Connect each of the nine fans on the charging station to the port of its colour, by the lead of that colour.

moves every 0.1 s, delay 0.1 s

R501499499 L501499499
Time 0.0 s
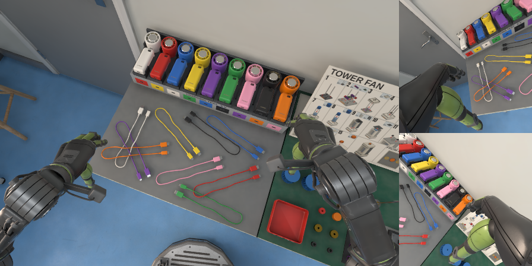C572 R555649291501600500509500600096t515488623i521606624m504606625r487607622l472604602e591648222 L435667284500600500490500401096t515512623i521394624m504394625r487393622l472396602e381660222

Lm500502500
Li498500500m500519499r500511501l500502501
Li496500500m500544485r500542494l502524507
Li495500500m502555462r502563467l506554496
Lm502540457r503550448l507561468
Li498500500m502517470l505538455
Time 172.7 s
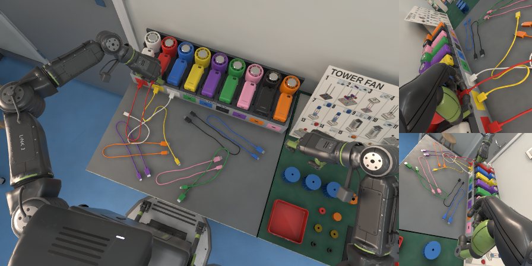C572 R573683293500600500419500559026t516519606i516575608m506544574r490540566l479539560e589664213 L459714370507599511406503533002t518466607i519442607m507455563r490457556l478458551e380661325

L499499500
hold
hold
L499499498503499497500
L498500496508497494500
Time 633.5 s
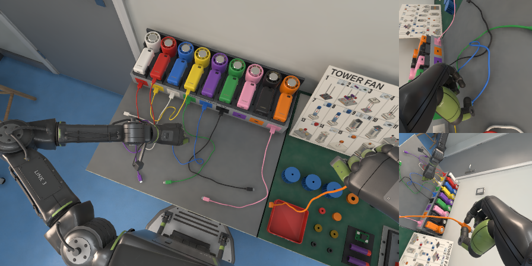C572 R563602270529585544417500556001t517535607i518558608m507545563r490543556l478542551e604617207 L479730322503593538401498512011t517472607i517434608m506457574r490460566l479461560e385657296

R488505520500507500500
R486506524500508500500
R485507528500510500500
R483507531501511500500
R482508533501511500500e484487516
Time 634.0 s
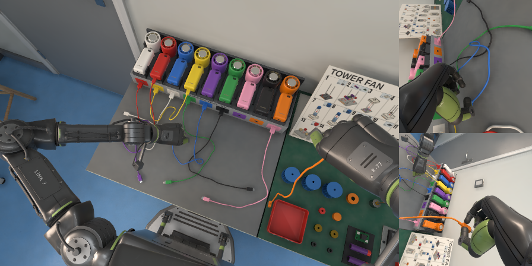C572 R556606283536585539427500568001t517535607i518558608m507545563r490543556l478542551e599613215 L479730322503593538401498512011t517472607i517434608m506457574r490460566l479461560e385657296

R481509534500512500500e481486518
R481508534500512500500e479487521
R482508533501511500500e479488522
R484508531501511500500e479490521
R486507527501510500500e479492519
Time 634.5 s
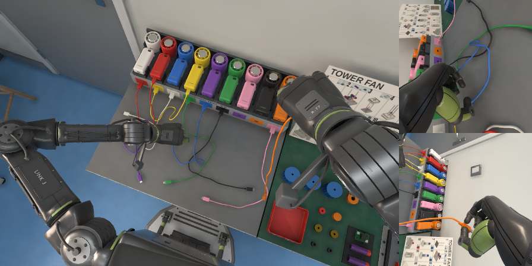C572 R546611302544585530444500583001t517535607i518558608m507545563r490543556l478542551e587605226 L478730322503593538401499512011t517472607i517434608m506457574r490460566l479461560e385656296

R487506523501508500500e480494517 Lt500501500i500499500
R489504518501507500500 L503493497497497500500t500502500
R492503514500506500500 L506484496493493500500t500501500
R496502510500504500500 L513477495490488499500t500503500i500497499
R498501506501502500500 L521474495487483498500t500501500i500499500
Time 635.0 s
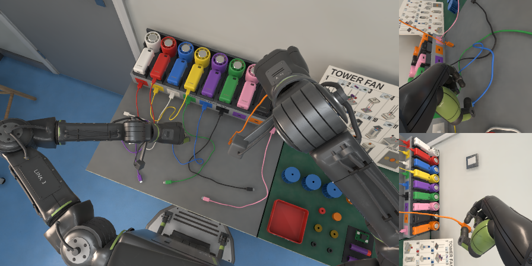C572 R540614313548585523456500590001t517535607i518558608m507545563r490543556l478542551e579603233 L479728321501594533400499507013t517473606i517433608m506457574r490460566l479461560e385655296

R499500503501501500500 L528478495486480497500t499503500i499497500
R500500500 L534485497486478496500
R500501499 L538492498487477495500i500499500
R500502499 L539496499488477495500e535498519
R501503498 L539499499488478495500
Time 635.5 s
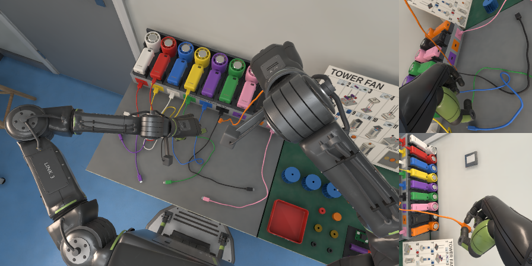C572 R539615315549584523458500591001t517535607i518558608m507545563r490543556l478542551e577603235 L497719319500600505406502465018t517476606i517430608m506457574r490460566l479461560e403651307

R502504496 L539501499489478495500
R504504495 L539505500491479494500
R506504494 L537509500492480494500
R506504493 L531510500493483495500
R506503492 L524509500496488496500
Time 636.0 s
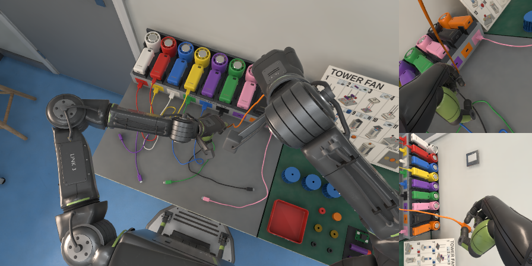C572 R541618314549584523458500591001t517535607i518558608m507545563r490543556l478542551e581605233 L519722318511599488427500431018t517476606i517430608m506457574r490460566l479461560e422657314

R506502493 L514506499498493497500
R505501494
R503500495e503498496
hold
hold
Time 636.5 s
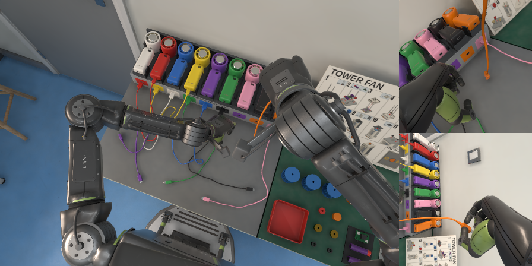C572 R544619311548584523458500591001t517535607i518558608m507545563r490543556l478542551e583605231 L524724318516598486434500425018t517476606i517430608m506457574r490460566l479461560e425660315

hold
hold
hold
R499499499
R498499499
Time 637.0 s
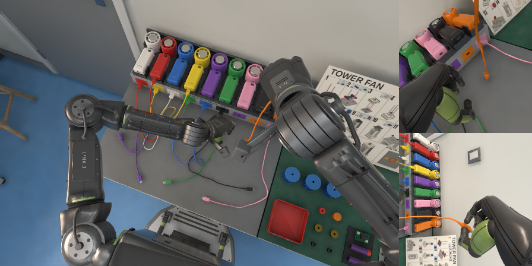C572 R544619311548584523458500591001t517535607i518558608m507545563r490543556l478542551e583605231 L524724318516598486434500425018t517476606i517430608m506457574r490460566l479461560e425660315

hold
hold
L500499499500500499500
L504501499498500495500
L508504499496500491500t500499500i500501500
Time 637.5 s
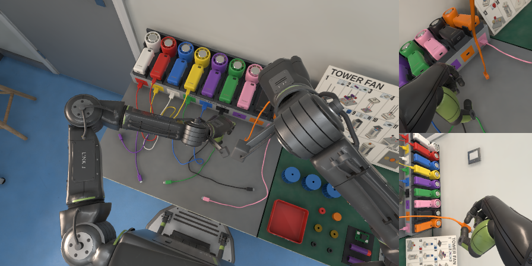C572 R543619311548584523458500591001t517535607i518558608m507545563r490543556l478542551e583605231 L524724318517597486434501425018t517476606i517430608m506457574r490460566l479461560e424661315

L513507500495500487500e495518499
L516509500494501483500
L517510500493501482500
L516510500493500483500i500501500
L514507500495500486500
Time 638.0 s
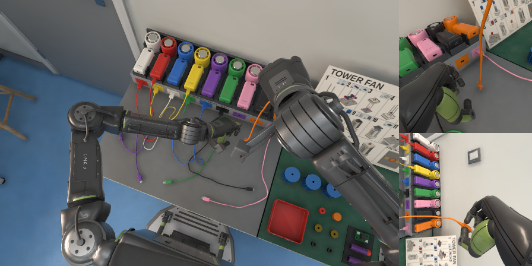C572 R543619311548584523458500591001t517535607i518558608m507545563r490543556l478542551e583605231 L533729318543587474434510425016t517476607i517431608m506457574r490460566l479461560e421675314

L510505499497501490500
L505502499498500495500
hold
hold
hold
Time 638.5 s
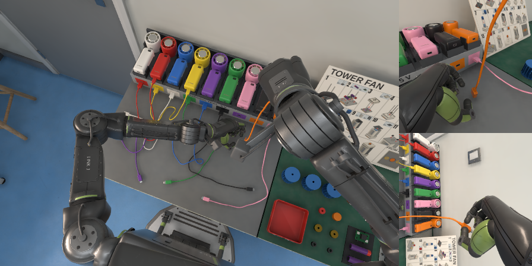C572 R543619311548584523458500591001t517535607i518558608m507545563r490543556l478542551e583605231 L537730318553580470436514425016t517475606i517432608m506457574r490460566l479461560e421680313

L505502495503502497500t501499500
L510505491504503495500
L510506491503502496500
L508504493t500499500
L505502496
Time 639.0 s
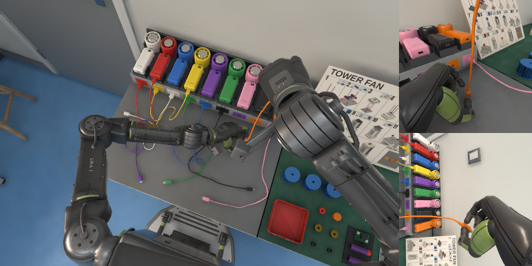C572 R543619311548584523458500591001t517535607i518558608m507545563r490543556l478542551e583605231 L542733315556578472435521427015t517474606i517432608m506457574r490460566l479461560e423687311

hold
hold
L499499499t500495500i501505500
hold
Li500505500
Li500505500
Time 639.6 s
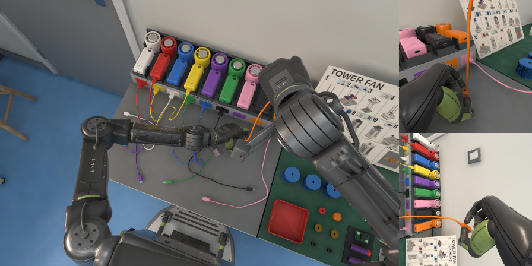C572 R543619311548584523458500591001t517535607i518558608m507545563r490543556l478542551e583605231 L542733315556578472435521427008t517470607i518436608m506457574r490460566l479461560e424688311

Lt500499500i500505500
Lt500498500i501506500
Lt500500499i500502499
Lt501496497i501504496m500500498r500500498l500500498
Lt501492496i502507495m500500497r500500497
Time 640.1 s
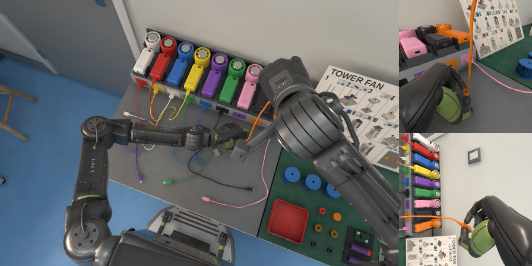C572 R543619311548584523458500591001t517535607i518558608m507545563r490543556l478542551e583605231 L542733315556578472435521427006t517469607i518440609m506457574r490460566l479461560e424688311

Lt501492496i502508495m500500497l501500497
L500498499t500492497i501510496m500500497r500500497
L500492499m500500497r500500497l501499497
L500487499i502510495m500500497r500500497
L500490499m500500497r500500497l500500498
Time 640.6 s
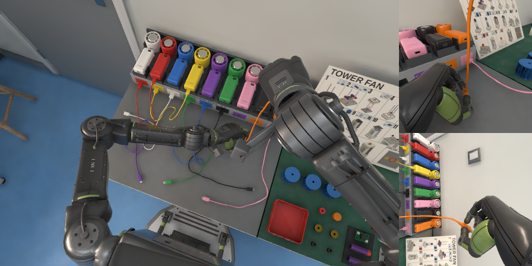C572 R543619311548584523458500591001t517535607i518558608m507545563r490543556l478542551e583605231 L542731315556578472435521427004t518468606i518440609m507457569r490460561l479461555e423686311

Lt501492496m500500497r500500497l500500498
hold
Lm500500497r500499498l500499498
L500498499502501500500
R500499498 L501497499507503502500
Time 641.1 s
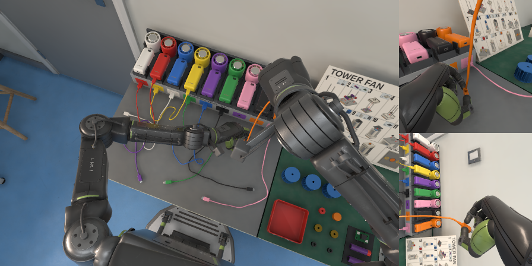C572 R543619311548584523458500591001t517535607i518558608m507545563r490543556l478542551e583605231 L542730315556578472434521428004t518468606i519440608m507457565r490459558l479460552e423686312

R501501497499500501500 L502496498513506504500i501510494m500499499r499499499l500499499e507486505
R503504494499498502500 L503495498519509506500e510483506
R506509491498496502500 L504494498523511508500e512481506
R510516485497493503500 L504494497525511509500m500499499r500499499e512480506
R514522480496491505500 L504493497525511508500
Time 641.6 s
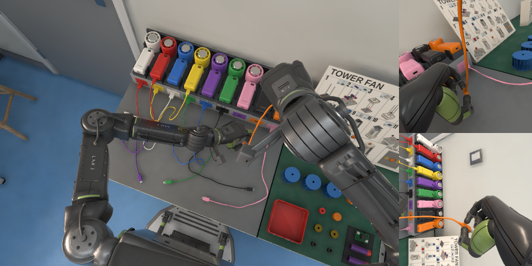C572 R545623309545586523454501589001t517535607i518558608m507545563r490543556l478542551e589609229 L543728315544589492422534448005t518468606i518440608m507456563r490458557l478459551e429677314

R518528475495489506500 L504494497525512508500
R521533471494487507500 L504495497526512509500
R523537467493485508500e538538473 L504497499525512509500
R524539466492484508500e534540469 L505499500525512508500
R522538467493485508500 L505501503526512508500
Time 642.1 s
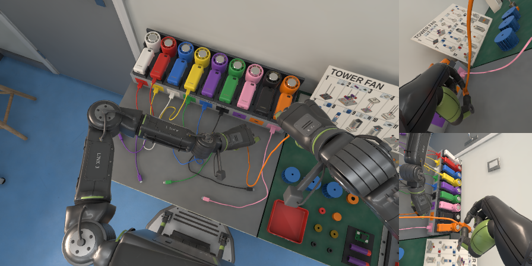C572 R556641293528593522433503574001t517535607i518558608m507545563r490543556l478542551e609628215 L545726316532590528408537486005t518468606i518440608m507455562r490458556l478459551e437668316

R520536470493486507500 L505503505525511508500
R517530474494488506500 L505503506525511508500
R513524479495490505500 L505504506525512508500e519489499
R509517485496492504500 L504504506525511508500
R506511490497495502500 L504503506524511508500
